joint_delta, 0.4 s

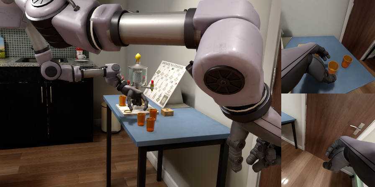R joints 37 58 37 80 -73 -45, 467 -706 236, 3 26 -96, 100 2 4, 19, tips 14 30 125, 22 64 125, 5 63 125, -11 40 66, -27 38 60. L joints 14 6 80 46 -57 0, 564 174 85, -1 -65 -76, -100 3 0, 58, tips 15 -11 125, 24 -83 126, 5 -83 125, -11 -40 66, -27 -38 60. Torso joints 618. Base. Camera 160 -1033 440, 32 92 -21, 95 -32 3

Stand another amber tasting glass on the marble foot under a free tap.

R499500501501500501500 L526472425493539461501t500500500i500500500r500500500l500500500 B500500500
